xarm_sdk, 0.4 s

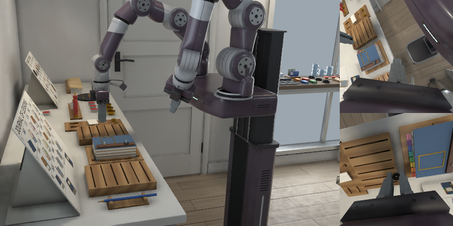R 465 -149 976, 0 -1 -100, 1 100 -1, 20. L 242 97 1072, 3 -52 -85, -77 54 -35, 0. Base. Camera 645 1284 1426, -30 -91 -28, -95 30 3
right.set_servo_cartesian([464.9, -149.2, 976.0, -179.3, 0.2, 179.2])
right.set_gripper_position(179)
left.set_servo_cartesian([242.2, 96.9, 1072.2, -157.4, -22.7, -134.2])
left.set_gripper_position(0)
base.move(0.0, 0.0, 0.0)

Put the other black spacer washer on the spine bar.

right.set_servo_cartesian([479.7, -39.7, 978.3, -180.2, 0.2, 179.2])
right.set_gripper_position(70)
left.set_servo_cartesian([242.1, 97.3, 1072.2, -157.2, -22.7, -134.2])
left.set_gripper_position(2)
